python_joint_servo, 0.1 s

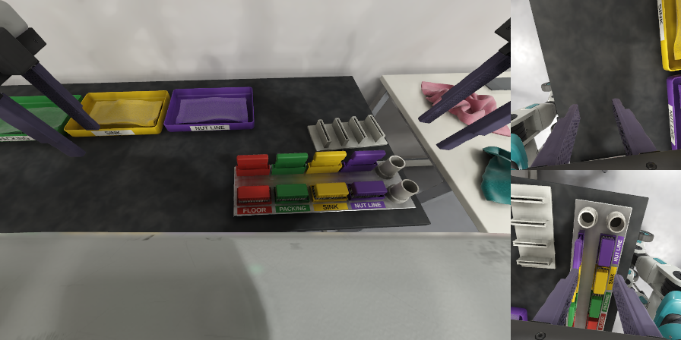R joints 93 76 -65 113 113 -108 -49, 357 -325 230, -1 21 -98, -100 -4 0, 52. L joints 106 70 -79 121 109 -109 -35, 347 311 221, 0 0 -100, 100 1 0, 50. Torso joints 363. Base. Head 0 60. Camera 137 0 465, 50 0 -87, 0 -100 0
right.servo_j([1.623, 1.329, -1.132, 1.976, 1.967, -1.879, -0.852])
right.gripper.move(0.052)
left.servo_j([1.844, 1.230, -1.370, 2.109, 1.895, -1.910, -0.612])
left.gripper.move(0.050)
torso.move(0.363)
base.move(0.000, 0.000, 0.000)
head.move(0.000, 1.045)

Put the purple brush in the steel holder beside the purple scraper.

finish()
